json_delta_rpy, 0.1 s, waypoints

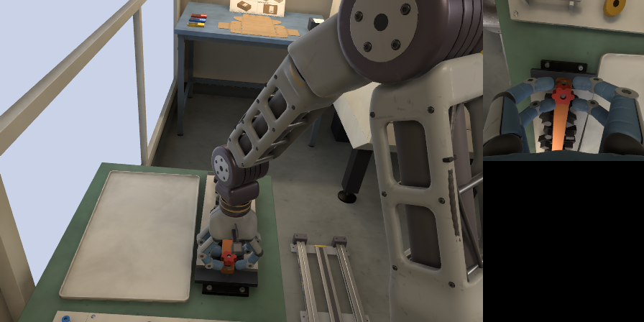R 531 -348 891, 0 0 -100, 100 9 0, 25, tips 19 -20 131, 18 21 131, -18 21 130, -18 -20 131. Base. Camera 577 201 1518, -7 -83 -56, -99 2 10

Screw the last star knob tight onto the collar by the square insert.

{"arm": {"position": {"x": 0.0, "y": -0.6, "z": 0.0}, "rotation": {"roll": 0.0, "pitch": 0.0, "yaw": 55.2}, "grip": 0.13, "thumb": {"thumb_x": 0.0, "thumb_y": 4.0, "thumb_z": 0.0}, "index": {"index_x": 0.0, "index_y": -5.1, "index_z": 0.0}, "middle": {"middle_x": 0.0, "middle_y": -5.0, "middle_z": 0.0}, "ring": {"ring_x": 0.0, "ring_y": 5.1, "ring_z": 0.0}}, "base": {"forward": 0.0, "left": 0.1, "turn_left": 0.0}}
